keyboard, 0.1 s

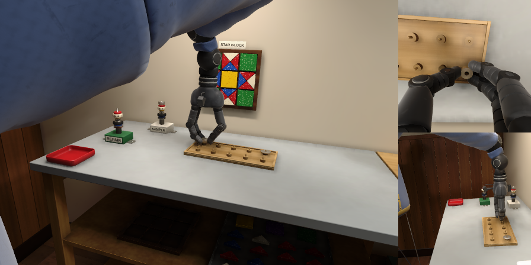R 31 297 860, 0 100 0, -94 0 35, 11, tips 0 -17 176, 15 16 177, -15 17 177. Camera 331, 1 31 95, 100 -3 0

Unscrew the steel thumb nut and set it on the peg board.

> index 0 2 0 middle 0 2 0
